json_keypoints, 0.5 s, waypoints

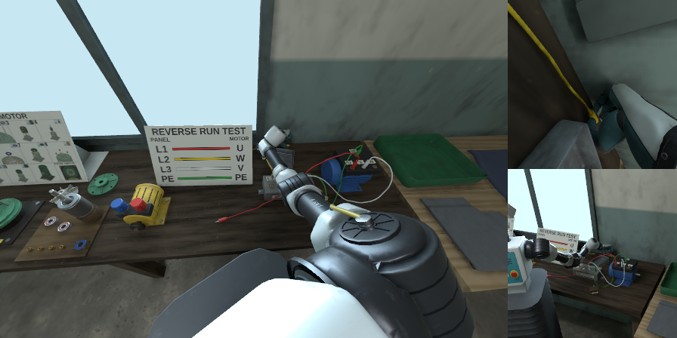R 546 -578 800, -27 -51 -82, 88 -48 0, 1, tips 17 35 105, 18 59 107, 7 43 72, -10 41 64, -21 39 58. Base. Head -33 49. Camera 74 -46 1442, 52 -35 -78, -54 -84 2
{"arm": {"points": [578.2, -517.5, 897.7, 536.3, -573.3, 799.5, 555.0, -583.5, 799.6], "thumb": [17.3, 34.9, 105.4], "index": [18.3, 59.0, 106.7], "middle": [6.7, 43.3, 72.0], "ring": [-9.6, 40.6, 64.0], "little": [-21.2, 39.5, 58.2]}, "base": [0.0, 0.0, 0.000], "head": [-0.570, 0.856]}

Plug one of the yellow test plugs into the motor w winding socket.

{"arm": {"points": [576.4, -516.3, 893.4, 534.4, -572.1, 795.3, 552.0, -581.6, 795.2], "thumb": [19.3, 48.9, 98.4], "index": [21.3, 45.0, 99.7], "middle": [6.7, 43.3, 66.2], "ring": [-9.5, 40.5, 58.5], "little": [-20.6, 39.5, 54.8]}, "base": [-0.1, 0.4, 0.000]}
